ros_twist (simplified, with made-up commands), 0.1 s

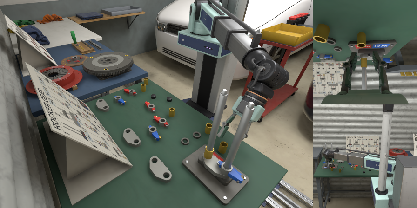R 615 598 832, 59 -1 -81, 3 100 0, 40. Camera 1031 759 1264, -49 -63 -60, -78 62 -2

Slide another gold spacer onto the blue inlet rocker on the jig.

twist: {linear: {x: -0.003, y: -0.008, z: -0.012}, angular: {x: 0.00, y: 0.00, z: 0.00}}
gripper: {position: 0.040}
